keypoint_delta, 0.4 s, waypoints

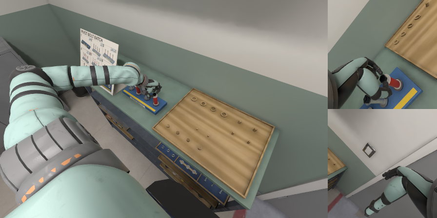R 506 75 -24, 0 100 0, 64 0 76, 81, tips 13 -10 103, 18 89 104, 3 90 105. L -76 490 494, -1 100 -2, -70 -2 -71, 12, tips 14 -21 91, 14 -57 91, 6 -36 62. Base. Head 40 47. Camera 582, -5 77 63, 100 6 0

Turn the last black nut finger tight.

R499499500500501499500501499 L497498500518501489488500515t500500500i500500500m500500500 B500500500
